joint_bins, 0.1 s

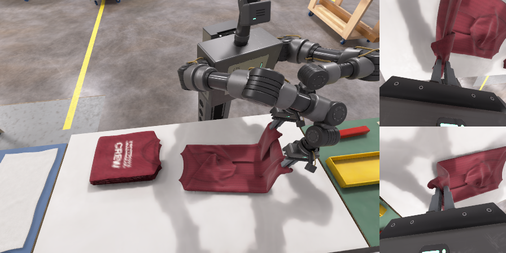R joints 118 -10 -126 74 -72 42 11, 543 -44 220, -9 -19 -98, -40 -89 21, 8. L joints 106 15 -90 127 -71 15 2, 366 36 219, -9 -19 -98, -40 -89 21, 8. Torso joints 720. Base. Camera 728 -537 956, -57 23 -79, 40 91 -3

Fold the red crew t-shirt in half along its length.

128 128 128 127 128 128 128 10 128 128 128 129 128 128 129 12 128 128 128 128
